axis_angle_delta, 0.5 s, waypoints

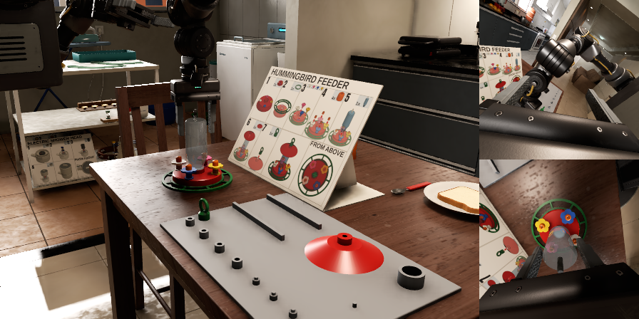R 492 -8 141, -1 0 -100, -95 30 1, 66. L 444 98 411, 11 -99 -7, -92 -13 36, 110. Base. Camera -110 -943 422, 59 75 -31, 78 -62 0

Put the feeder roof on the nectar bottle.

right position: 0.0 -0.1 3.5; rotation: 0.17 -0.27 0.95 0.3; gripper: 6.6
left position: -0.1 0.0 0.0
